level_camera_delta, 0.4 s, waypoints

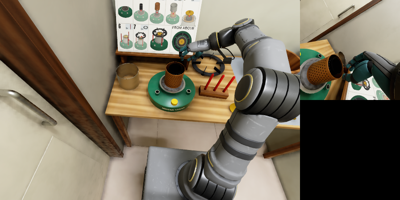R 158 404 487, -27 92 28, -96 -28 0, 18, tips 12 24 105, 18 55 105, 3 56 105. Base. Head 6 56. Camera 1364, 0 83 55, 100 0 0

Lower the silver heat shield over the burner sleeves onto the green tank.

R372511519484531499501t500500500i500501500m501500501 B500500500 E500500
